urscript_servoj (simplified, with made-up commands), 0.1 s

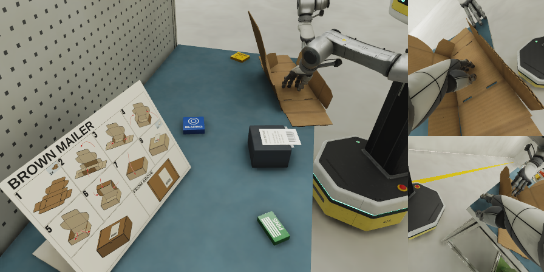R joints 30 83 -70 139 60 -35 -11, 376 -266 858, -2 -7 -100, 23 97 -7, 53, tips 26 88 116, 36 152 108, 6 163 113, -24 154 108. L joints 52 41 -59 100 81 -68 -37, 592 94 871, 3 15 -99, 12 98 15, 36, tips 26 -88 116, 34 -135 121, 7 -147 127, -22 -137 122. Torso joints 783. Base. Camera 1214 1033 1540, -19 -75 -63, -97 24 0
right: servoj([0.5236, 1.4441, -1.2301, 2.4201, 1.0458, -0.6111, -0.1926])
right: rq_move(124)
right: set_thumb([0.026, 0.088, 0.116])
right: set_index([0.036, 0.152, 0.108])
right: set_middle([0.006, 0.163, 0.113])
right: set_ring([-0.024, 0.154, 0.108])
left: servoj([0.9081, 0.7116, -1.0295, 1.7428, 1.4165, -1.1853, -0.6506])
left: rq_move(166)
left: set_thumb([0.026, -0.088, 0.116])
left: set_index([0.034, -0.135, 0.121])
left: set_middle([0.007, -0.147, 0.127])
left: set_ring([-0.022, -0.137, 0.122])
set_torso([0.783])
set_base([0.000, 0.000, 0.0000])

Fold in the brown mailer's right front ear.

right: servoj([0.6064, 1.3938, -1.2344, 2.3419, 1.1673, -0.6271, -0.2663])
right: rq_move(125)
left: servoj([0.9259, 0.6924, -1.0649, 1.7283, 1.3820, -1.2149, -0.6180])
left: rq_move(174)
left: set_index([0.034, -0.136, 0.121])
left: set_middle([0.004, -0.140, 0.132])
left: set_ring([-0.022, -0.137, 0.123])
set_base([0.000, 0.000, -0.0001])
